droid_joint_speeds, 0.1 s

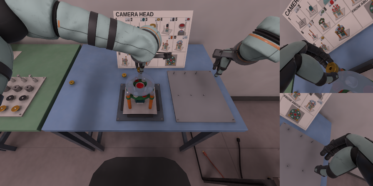R joints 124 90 -113 133 -136 82 -112, 448 -287 203, 0 0 -100, 94 -35 0, 23, tips 13 22 105, 20 57 105, 5 57 105. L joints 113 33 -96 99 98 -94 137, 513 -1 153, 0 0 -100, -96 -26 0, 19, tips 14 -22 104, 20 -54 106, 5 -53 105. Torso joints 252. Base. Head 0 48. Camera 132 -1 509, 58 0 -82, 0 -100 0

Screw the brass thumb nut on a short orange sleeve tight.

[0.00, 0.01, 0.00, 0.02, -0.01, 0.01, 0.00, 0.72, 0.000, 0.000, 0.000, 0.000, 0.000, 0.000, 0.000, 0.000, 0.000, -0.59, 0.55, 0.53, 0.32, -0.76, 1.11, -2.35, 0.95, 0.000, 0.000, 0.000, 0.000, 0.000, 0.000, 0.000, 0.000, 0.000, 0.001, 0.000, 0.000, 0.00, 0.00, 0.00]
